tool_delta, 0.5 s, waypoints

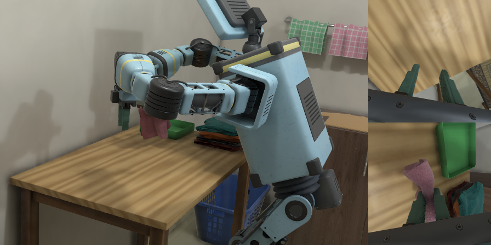R -94 502 2005, 24 82 52, 33 -57 75, 16. L -167 449 1589, 0 100 0, 36 0 -93, 39. Base. Camera 1461, 2 26 97, 100 -8 0

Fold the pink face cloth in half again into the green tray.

R504527493495500500494 L500500500 B500500500
